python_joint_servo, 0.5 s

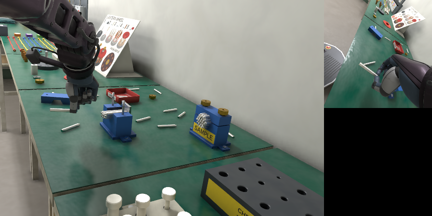R joints 113 43 -119 127 104 -39 -15, 367 -42 68, 0 -10 -99, 2 99 -10, 0, tips 15 30 90, 16 44 92, 6 36 55, -8 34 49, -18 34 44. Torso joints 552. Base. Camera 482 -668 312, 13 94 -32, 99 -9 11
arm.servo_j([1.965, 0.748, -2.084, 2.210, 1.813, -0.685, -0.269])
arm.gripper.move(0.000)
arm.move_thumb(0.015, 0.030, 0.090)
arm.move_index(0.016, 0.044, 0.092)
arm.move_middle(0.006, 0.036, 0.055)
arm.move_ring(-0.008, 0.034, 0.049)
arm.move_little(-0.018, 0.034, 0.044)
torso.move(0.552)
base.move(0.000, 0.000, 0.000)

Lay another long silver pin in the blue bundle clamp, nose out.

arm.servo_j([2.273, 0.593, -2.163, 2.303, 1.571, -0.812, 0.932])
arm.move_thumb(0.018, 0.048, 0.078)
arm.move_index(0.020, 0.026, 0.077)
arm.move_middle(0.006, 0.037, 0.054)
arm.move_ring(-0.008, 0.034, 0.048)
arm.move_little(-0.018, 0.034, 0.043)
